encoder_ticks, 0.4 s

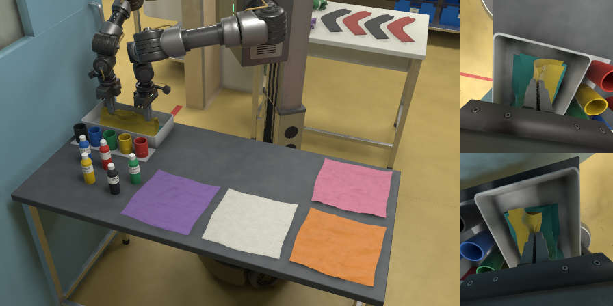R joints 87 3 -125 66 -56 10 14, 585 -104 82, 0 0 -100, -60 -80 0, 2. L joints 84 -5 -118 86 -63 -4 145, 453 -7 81, 0 0 -100, 60 80 0, 3. Torso joints 865. Base. Camera 621 1632 1142, -23 -76 -61, -96 29 1
3033,2080,621,2798,1414,2165,2208,2,3002,1989,709,3023,1335,2000,3695,3,865,0,0,2048

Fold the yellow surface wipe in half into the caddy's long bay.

3008,2107,615,2823,1434,2130,2205,4,2965,1958,699,2987,1344,1981,3695,0,865,0,0,2048
